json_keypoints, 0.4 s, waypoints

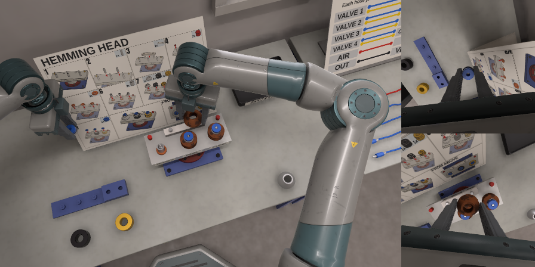R 598 -166 182, 0 1 -100, -47 -88 -1, 56. L 639 182 184, 0 0 -100, 99 -17 0, 28. Base. Camera 233 -95 959, 37 -9 -93, -24 -97 0
{"right": {"points": [597.6, -166.8, 302.3, 615.4, -132.4, 182.6, 579.8, -199.0, 182.0]}, "left": {"points": [638.6, 181.8, 304.1, 662.6, 178.2, 184.1, 614.9, 186.2, 184.0]}, "base": [0.0, 0.0, 0.000]}

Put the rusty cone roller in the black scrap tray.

{"right": {"points": [657.8, -308.6, 271.8, 674.8, -280.2, 151.8, 640.5, -336.2, 151.7]}, "left": {"points": [638.5, 181.5, 304.2, 659.1, 178.6, 184.2, 618.1, 185.5, 184.2]}}
